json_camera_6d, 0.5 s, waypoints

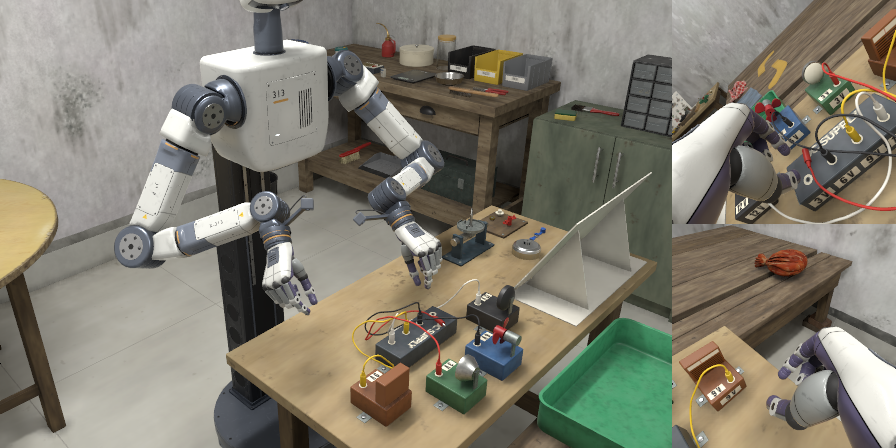R -57 166 1325, 57 80 19, -34 43 -83, 11, tips 15 28 124, 15 66 125, 6 44 74, -10 40 66, -22 39 60. L 201 135 1495, 18 95 24, -53 -11 84, 8, tips 15 -31 125, 15 -65 126, 6 -43 75, -10 -40 66, -22 -39 60. Base. Camera 937, -2 -89 -46
{"right": {"position": [-0.057, 0.166, 1.325], "rotation": [0.751, -0.408, -0.519, -0.341, 0.432, -0.835], "gripper": 0.011, "thumb": [0.015, 0.028, 0.124], "index": [0.015, 0.066, 0.125], "middle": [0.006, 0.044, 0.074], "ring": [-0.010, 0.040, 0.066], "little": [-0.022, 0.039, 0.060]}, "left": {"position": [0.201, 0.135, 1.495], "rotation": [-0.827, 0.278, -0.489, -0.534, -0.114, 0.838], "gripper": 0.008, "thumb": [0.015, -0.031, 0.125], "index": [0.015, -0.065, 0.126], "middle": [0.006, -0.043, 0.075], "ring": [-0.010, -0.040, 0.066], "little": [-0.022, -0.039, 0.060]}, "base": [0.000, 0.000, 0.000]}

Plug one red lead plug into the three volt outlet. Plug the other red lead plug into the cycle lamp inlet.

{"right": {"position": [-0.059, 0.166, 1.324], "rotation": [0.753, -0.405, -0.519, -0.343, 0.432, -0.834], "gripper": 0.011, "thumb": [0.015, 0.028, 0.125], "index": [0.014, 0.066, 0.125], "middle": [0.006, 0.044, 0.074], "ring": [-0.010, 0.040, 0.065], "little": [-0.021, 0.039, 0.060]}, "left": {"position": [0.184, 0.148, 1.505], "rotation": [-0.933, 0.358, 0.038, -0.070, -0.285, 0.956], "gripper": 0.009, "thumb": [0.015, -0.031, 0.125], "index": [0.015, -0.065, 0.126], "middle": [0.006, -0.043, 0.075], "ring": [-0.010, -0.040, 0.065], "little": [-0.021, -0.039, 0.060]}, "base": [0.000, 0.000, 0.000]}
